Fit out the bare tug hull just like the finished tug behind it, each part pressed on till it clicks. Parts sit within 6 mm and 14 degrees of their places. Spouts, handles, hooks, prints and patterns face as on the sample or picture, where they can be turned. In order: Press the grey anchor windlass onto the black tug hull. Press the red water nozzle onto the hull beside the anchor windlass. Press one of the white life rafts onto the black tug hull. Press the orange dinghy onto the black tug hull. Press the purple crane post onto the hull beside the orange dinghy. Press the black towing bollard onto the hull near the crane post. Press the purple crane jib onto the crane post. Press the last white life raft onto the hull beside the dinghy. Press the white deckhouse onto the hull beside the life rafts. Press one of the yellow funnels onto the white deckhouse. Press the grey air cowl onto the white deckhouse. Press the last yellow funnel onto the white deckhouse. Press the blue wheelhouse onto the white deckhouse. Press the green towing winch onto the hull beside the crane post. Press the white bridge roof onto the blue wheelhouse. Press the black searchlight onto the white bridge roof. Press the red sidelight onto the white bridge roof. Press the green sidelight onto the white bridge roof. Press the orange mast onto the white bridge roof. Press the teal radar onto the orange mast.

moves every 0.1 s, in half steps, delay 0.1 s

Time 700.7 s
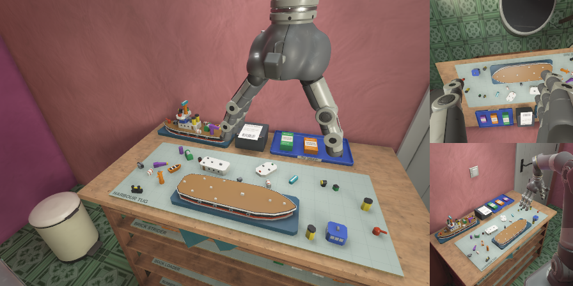C532 R528550331500600500413500549152t500408676i530590678m500590678r470590678e448454279

hold
B502500495
B508500481
B516499463
R504502499 B522499448
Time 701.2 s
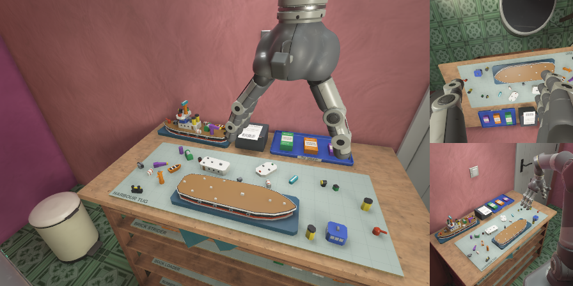C532 R534550327500600500416500554152t500408676i530590678m500590678r470590678e451454280

B526499441
B527499439
B525499441
B520499451
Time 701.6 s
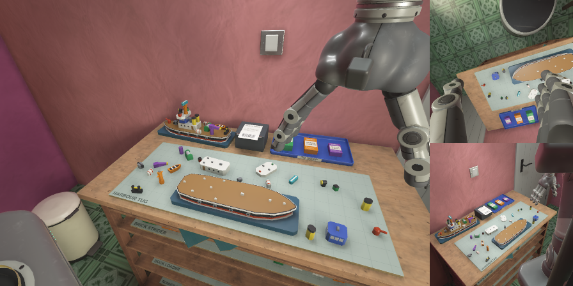C532 R553550312500600500427500568152t500408676i530590678m500590678r470590678e463454281

B514499465
B507500484
R498498502
hold
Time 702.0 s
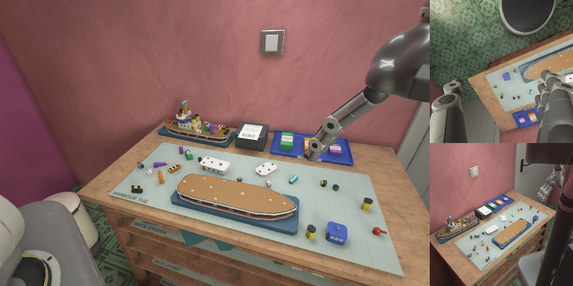C532 R559550306500600500432500573152t500408676i530590678m500590678r470590678e467455281

R498500500
hold
hold
hold
Ri500504498r500504498
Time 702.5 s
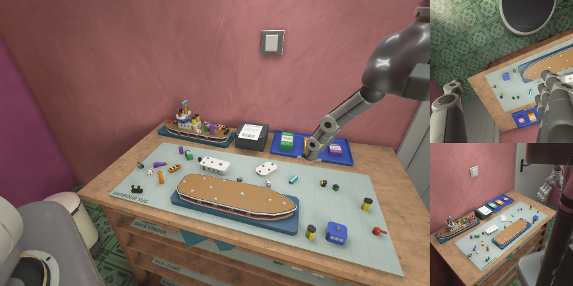C532 R558550306500600500432500573152t500408676i530590678m500590678r470590678e466454281

Ri500515493r500515493
Ri500524487r500524487
Ri500527483r500527483
Ri500520485r500520485
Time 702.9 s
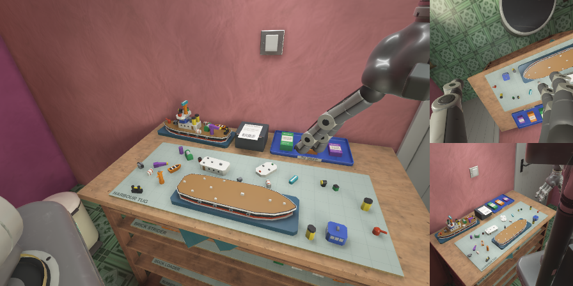C532 R558550306500600500432500573152t500407676i530613666m500590678r470613666e466454281

hold
hold
hold
R493492505500502500500t500503500m500498500
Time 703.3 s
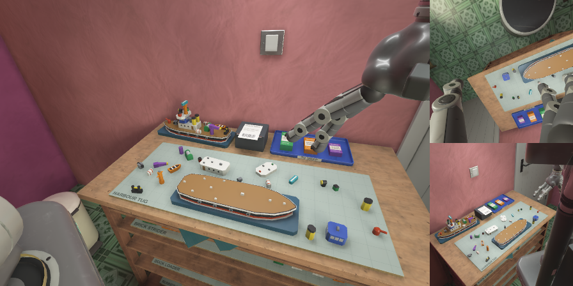C532 R558550306500600500432500573152t500407676i530624657m500590678r470624657e466454281

R484484511500506500500t500511500m500489500
R461486528500510500500t500512500m500488500
R439494544500514500500t500510499m500490499
R431502552500518500500t500508499m500490499
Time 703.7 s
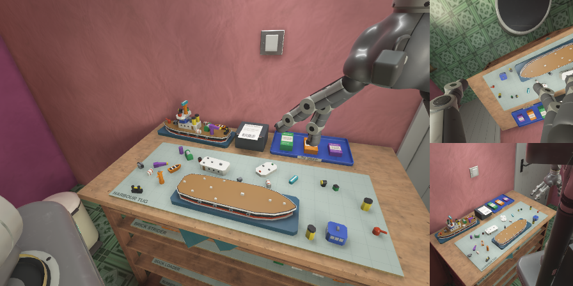C532 R550547312500600500437500578134t500420676i530624657m500577678r470624657e460452281

R431506552500520500500t500507500m500489500
R432508550500520502500t500506500m500488500
R432510550500520502500t500507500m500488500
R430512550500520500500t500507500m500488500
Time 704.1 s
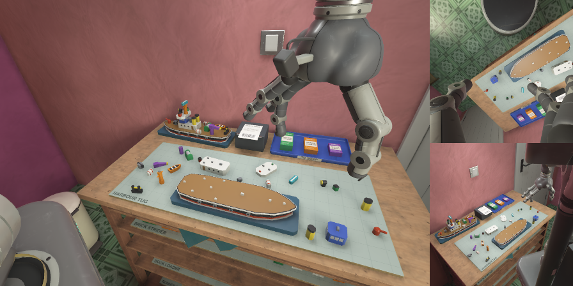C532 R535549324500600500450500587112t500427676i530624657m500563678r470624657e451450282

R431514552500520500500t500508500m500488500
R430514550500520502500t500508499m500488500
R432516550500520502500t500509499m500488500
R432516550500520500500t500509500m500488500
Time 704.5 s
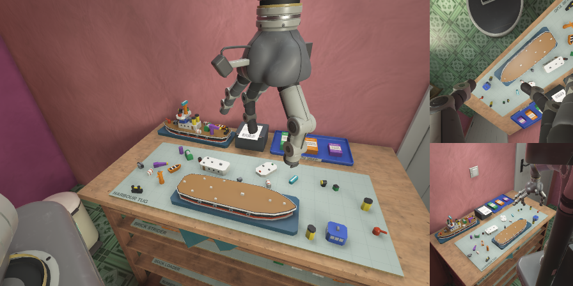C532 R520553336500600500465500594088t500436676i530624657m500548678r470624657e445449282

R430516550500520500500t500510500m500488500
R432518550502522502500t500510500m500488500
R432518550502522502500t500510500m500488500
R434518549500520500500t500512500m500494500
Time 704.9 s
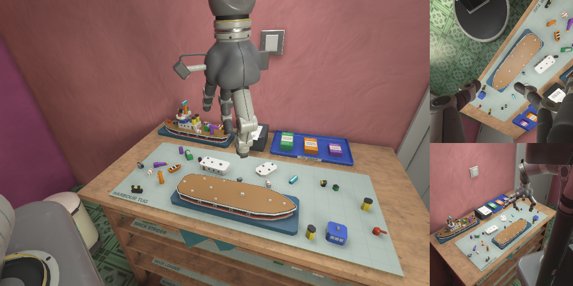C532 R505557347500600500481500598063t500447676i530624657m500534678r470624657e441449282

R432518550500520500500t500512500m500495500
R432520550500520502500t500512500m500496500
R434522549502520502500t500512500
R434524549502520500500t500512500
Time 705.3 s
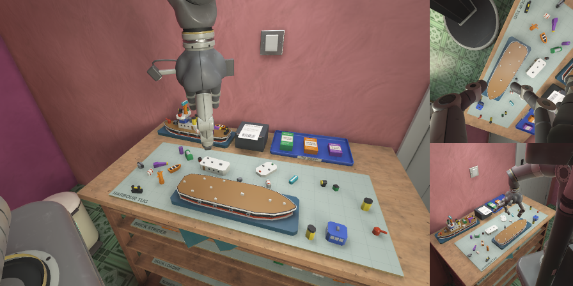C532 R490561359500600500497500600044t500461676i530624657m500528678r470624657e441449285

R432524548500520500500t500501499i500500501m500496499r500500501
R432524548500520502500t500503499i500497503m500492498r500497503
R434524549502520502500t500501500i500500501m500499500r500500501
R436524547502520500500t500505500i500499501m500498500r500499501
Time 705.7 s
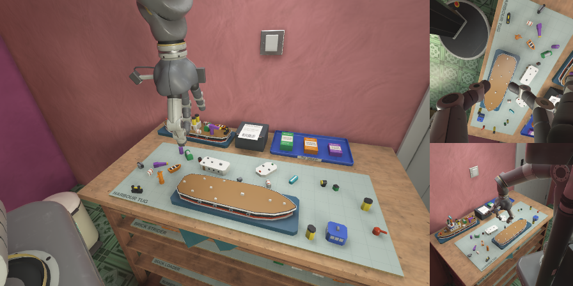C532 R475567370500600499513501599034t500466675i530624658m500523677r470624658e443450290

R434526549502520500500t500502500i500501499m500505501r500501499
R434528549500522502500m500501500
R436530547500522502500t500502501i500503497m500503501r500503497
R436532547502520500500t500502500
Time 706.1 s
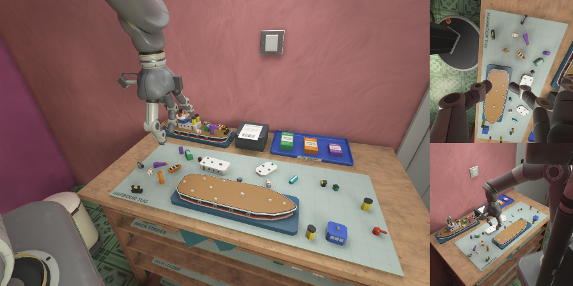C532 R461573381500600499529501596034t500468676i530622659m500526678r470622660e446452298

R436532547502520500500
R438534547502520500500t500501500i500504496m500501500r500504496
R437536545502520502500
R439538544502520502500
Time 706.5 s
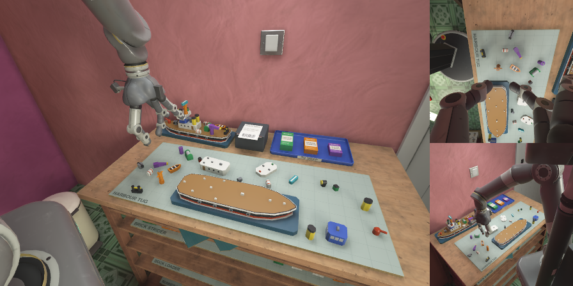C532 R447581391500600500543500590034t500470676i530622659m500527678r470622659e448456310

R439542544500522500500
R441546544500522500500
R445550541502520500500
R450554536502518502500
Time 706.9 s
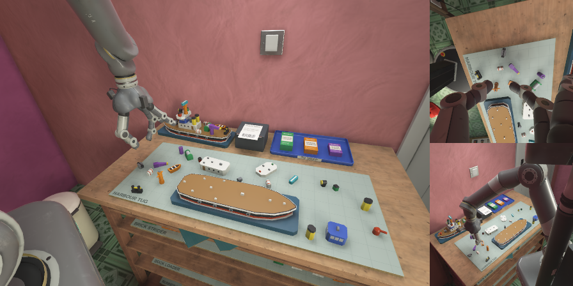C532 R434591401500600499558501582034t500470676i530622659m500527678r470622659e446463324

R454560534502516502500
R467568527502514500500e494538554
R477570517502510500500
R489554506
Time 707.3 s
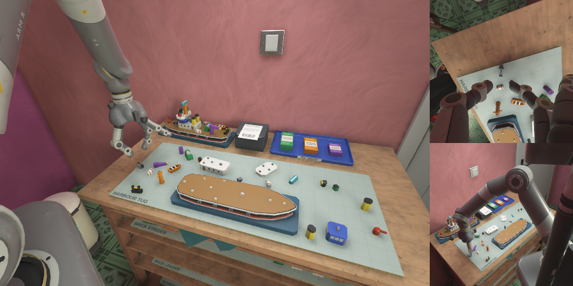C532 R426606407500600499566501575034t500470676i530622659m500527678r470622659e445471336

R498534500
R502518500
R502508500
R500502498
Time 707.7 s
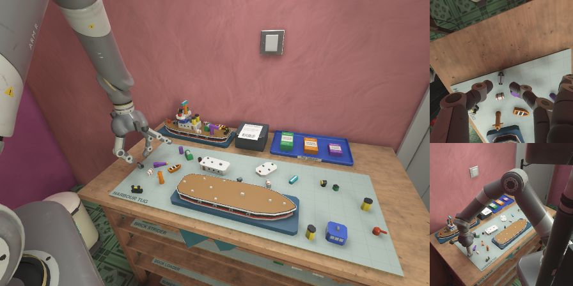C532 R426611408500600500566500575034t500470676i530622659m500527678r470622659e444474339

R500500498
R500500500
hold
hold
hold
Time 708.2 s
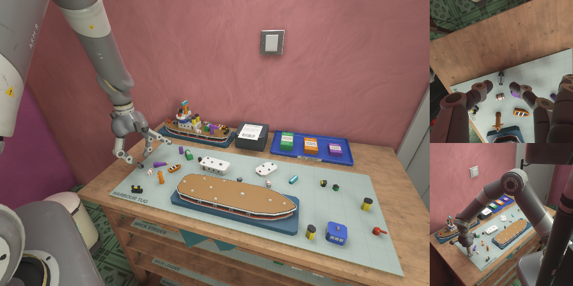C532 R426611407500600500566500575034t500470676i530622659m500527678r470622659e444474338

R500514502t500505500i500503497m500495500r500503498
R500528502
R500532500t500505500m500495500
R500524498t500505500i500503497m500495500
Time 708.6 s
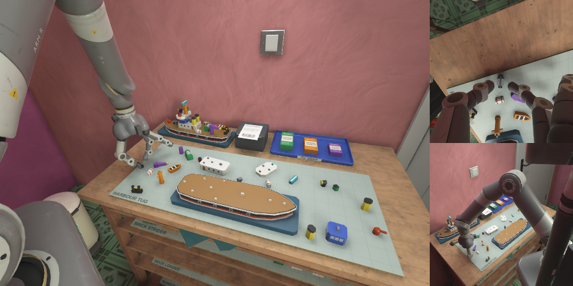C532 R426616408500600500566500575025t500474676i530621660m500523678r470624657e444476341

R500512500t500505500m500495500
R500506500t500505500m500495500
Rt500505500m500495500
Rt500505500m500495500
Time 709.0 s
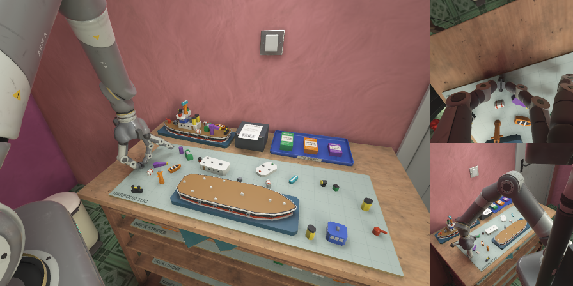C532 R426618408500600500566500575015t500480676i530621661m500517678r470625657e444477342

Rt500501500m500497499
R500500500t500503498i500502498m500493497r500496503
Rt500506497i500497502m500488495r500493506
Rt500507497i500494505r500492506
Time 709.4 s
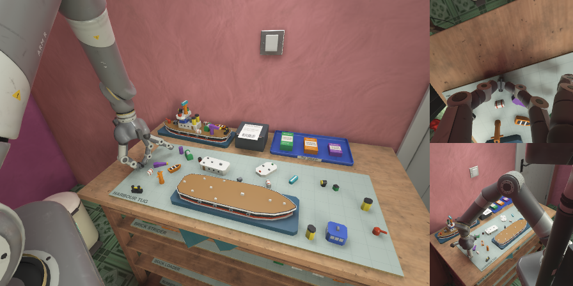C532 R426618408500600500566500575012t500480676i530618663m500516678r470621660e444477342

R500498500t500508497i500493505r500492506
R504486497500504500500i500495503m500489496r500492506
R511474494500510500500i500496503r500492505
R533462483500514500500i500493504r500492505
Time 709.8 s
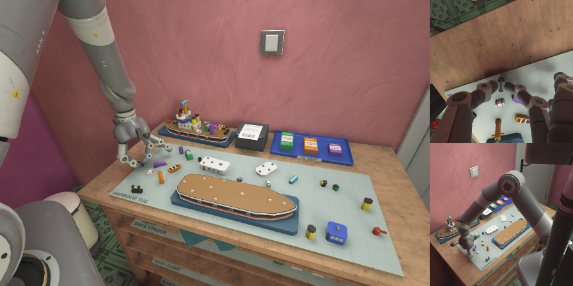C532 R427615407500600500569500572012t500480675i530610669m500516678r470611667e444475340

R558456472500520500500r500492505
R578460460500526500500i500497502r500492505
R589466454498528500500i500495502r500492504
R593472453498530502500i500496502r500491504
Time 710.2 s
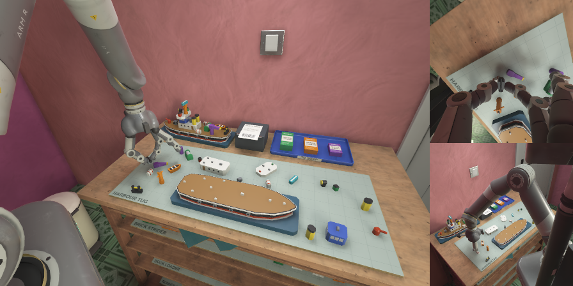C532 R443606399500600500581500559012t500481675i530604672m500516678r470601673e449467329

R593478455498530502500
R595482453498530500500i500496502r500496502
R595484453500530498500
R594484451500530500500
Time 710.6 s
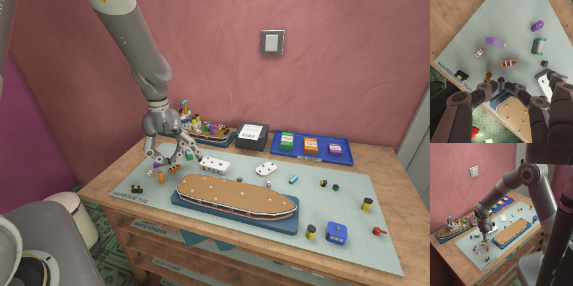C532 R463602388499600500592501538012t500481675i530598675m500516678r470595676e454462320

R596486451498530500500
R597490453498530500500i500498501
R595490453500530500500
R594490451500530500500
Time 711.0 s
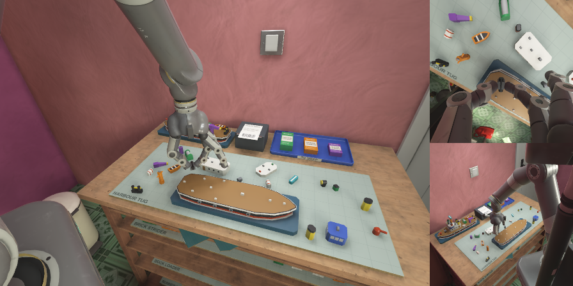C532 R484599377498600500599502516012t500481675i530596676m500516678r470595676e459460312

R594492451498530500500e530500476
R595496453498530500500
R597496453500530500500
R597498453500530498500
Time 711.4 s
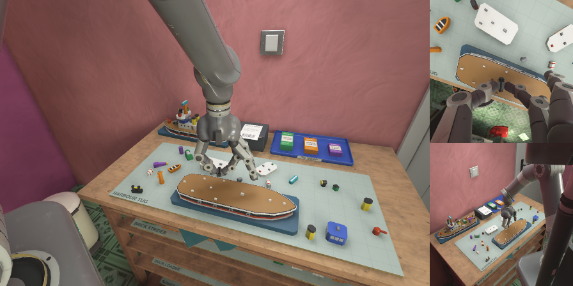C532 R505598366497600501600503492012t500481675i530596676m500516678r470595676e466460308

R596500451500528498500
R594504451500526500500
R593506453500524500500
R578516460500520500500
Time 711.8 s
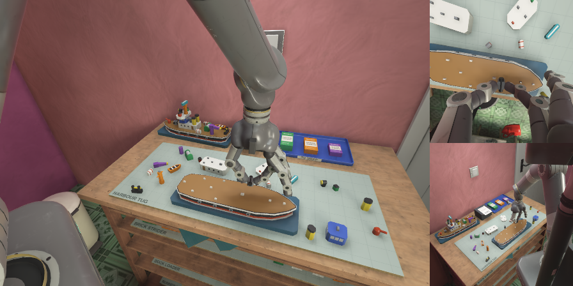C532 R526599355498600501596503472012t500481675i530596676m500516678r470595676e473463306

R555524471500514500500
R529526484500508498500
R509524496
R500518502
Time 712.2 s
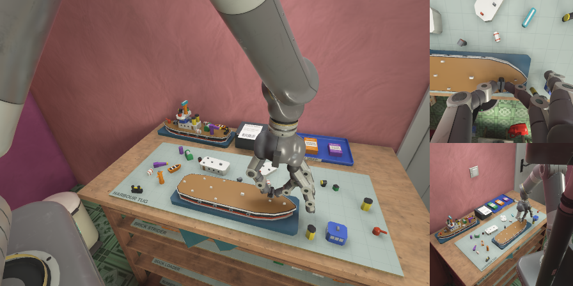C532 R534604351498600501594503465012t500481675i530596676m500516678r470595676e479467307

R500508502
R500502500
hold
hold
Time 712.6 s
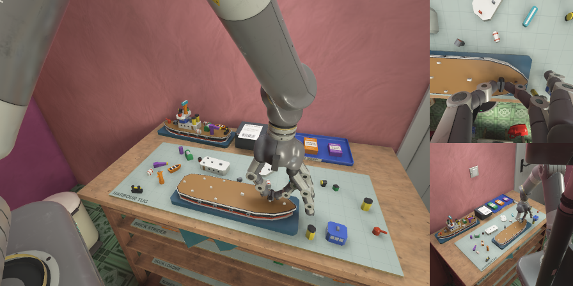C532 R534605351498600501594502465012t500481675i530596676m500516678r470595676e480467307

R500500500
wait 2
R498502498
R498506498
R498512498
R500518498
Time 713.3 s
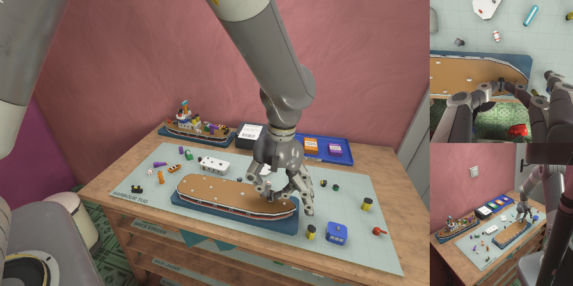C532 R534606351498600501594502465012t500481675i530596676m500516678r470595676e480468307

R500514500
R500506500
hold
hold
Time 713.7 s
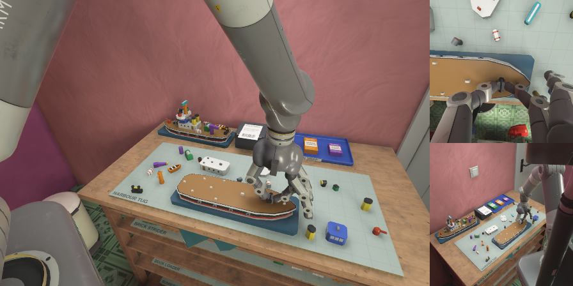C532 R534608351498600501594502465014t500480676i530596676m500517678r470595676e481468308

R500500500t500504499m500494498
Rt500501500m500499500
R500500500t500499500m500501500
Rt500497500m500503500
Rt500496500m500504500
Rt500494500i500508496m500506500r500509496
Rt500496500i500517490r500516491
Ri500521487r500517490
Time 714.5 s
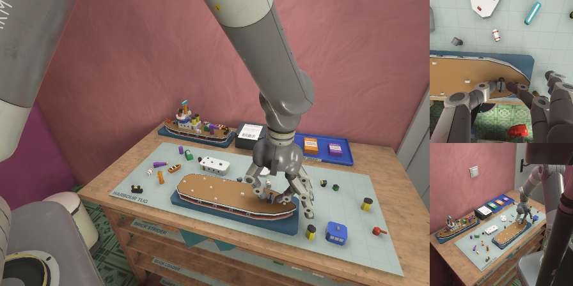C532 R534608351498600501594502465025t500475676i530604672m500523678r470602672e481468308

R502496500500496500500t500497500i500518487m500504500r500516489
R506486499500488500500t500497500i500512491r500512492
R519476494500480500500i500507494r500509494
R548472485500472500500r500507495
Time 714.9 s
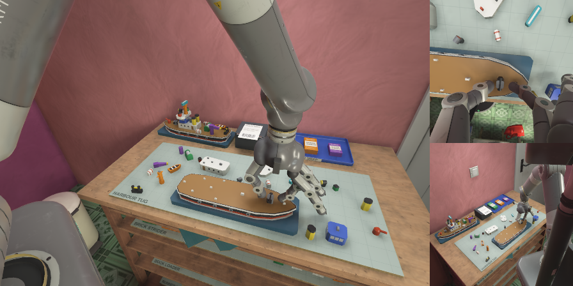C532 R536605350498600501596502474031t500472676i530622659m500526678r470620661e481468306

R575476477500468500500i500502498r500504496
R592484472500466500500
R598490471500466498500i500501499r500502498
R600496470500466498500
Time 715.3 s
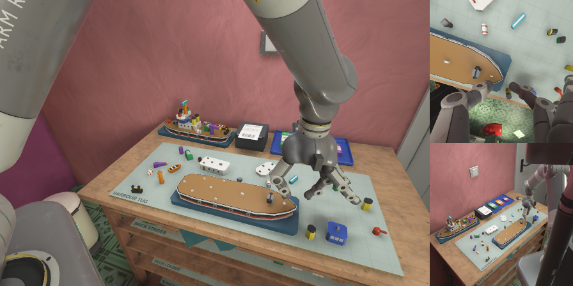C532 R555601344498600500600502499032t500471676i530624657m500526678r470621661e489472302

R602500468500466500500
R602504468500466500500e561546476
R600508470502466498500
R602512468501466496500
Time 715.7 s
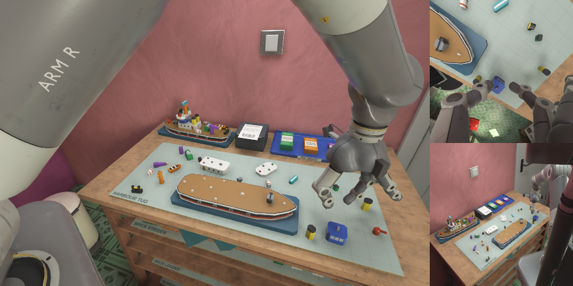C532 R577602337498600500597502526032t500471676i530624657m500526678r470623659e503483298

R596520471500468498500
R579530476500468498500
R558538483502472498500
R529534490
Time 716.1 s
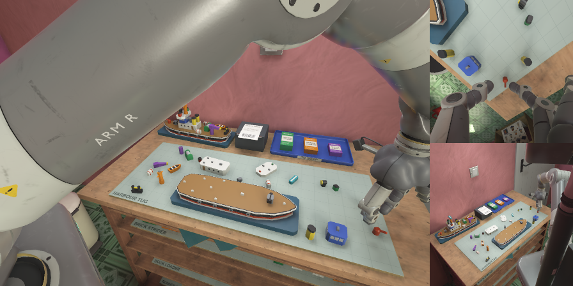C532 R595608331499600500588501548032t500471676i530624657m500526678r470623659e514497295

R508528498
R498516502500500498500
R498506500
hold
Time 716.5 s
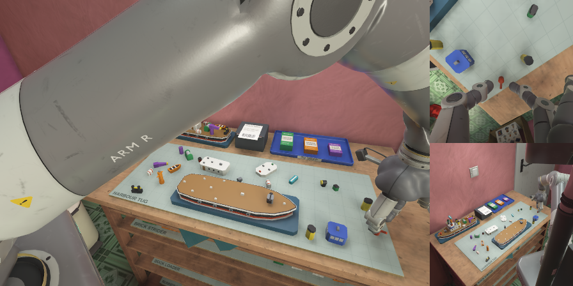C532 R596612331499600500587501549032t500471676i530624657m500526678r470623659e515499296

hold
hold
R500516500t500505500m500495500r500502498
R500528498
R500530498t500505500m500495500
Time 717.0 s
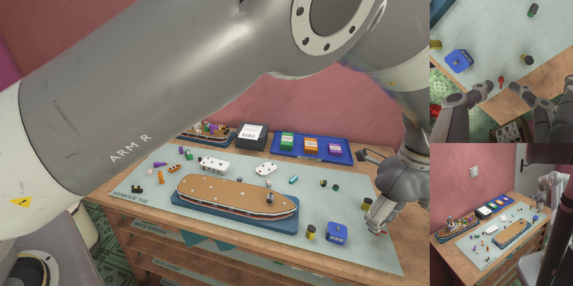C532 R595615331500600500587500549028t500473676i530624657m500524678r470623659e516501296

R500520500t500505500m500495500
R500510500t500505500m500495500
R500504500t500505500m500495500
R500502500t500505500m500495500
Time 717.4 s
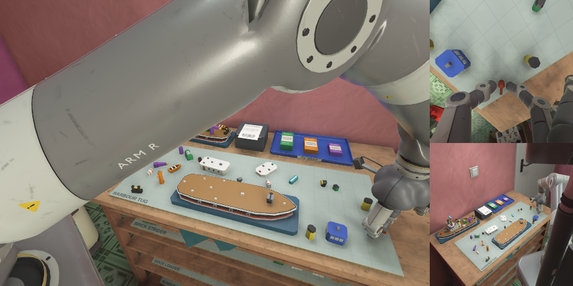C532 R596618330500600500587500549016t500479676i530624657m500518678r470622659e516502296

Rt500505500m500495500
Rt500501500m500497499
Rt500503498i500497502m500493497r500501499
Rt500506497i500493506m500489495r500496503
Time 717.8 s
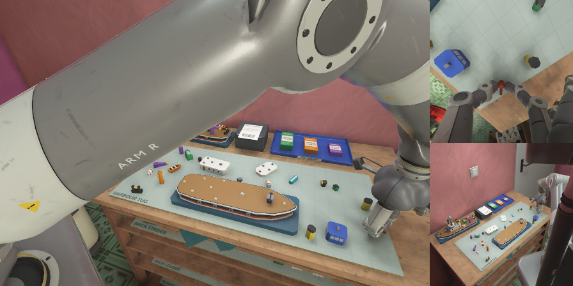C532 R596619331500600500587500549011t500481676i530623658m500516678r470622659e516502296

Rt500507497i500492506m500489495r500492506
R500498500t500508497i500492506m500489495r500492506
R500486500i500492506m500489496r500495503
R496470501i500492505r500499501
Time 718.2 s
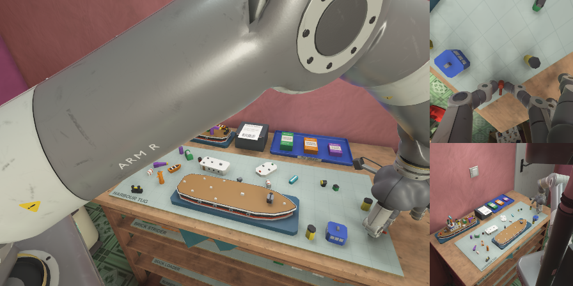C532 R596618331500600500587500549010t500482676i530614665m500515677r470608670e516502296

R479450506500488500500i500492505r500501499
R458438512500474500500i500492505
R436440519498470502500i500492505r500502499
R419454526498470502500i500492505r500503498
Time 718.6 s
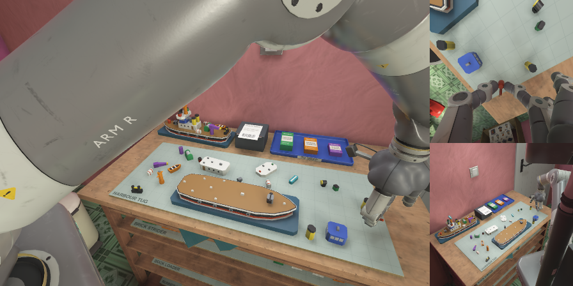C532 R587606333500600500579500562010t500482675i530604672m500515678r470604673e509490295

R410466530498470502500i500491504
R404472529498468502500
R404480529496468503500
R404486529496470503500
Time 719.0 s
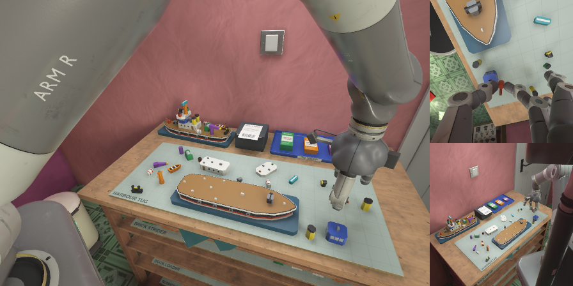C532 R566599340499600498561502579010t500482675i530595676m500515678r470605672e498477295

R404494531499470504500e463466497
R406502529499470504500e467474498
R421516524498470502500e478486504
R441528520498472502500
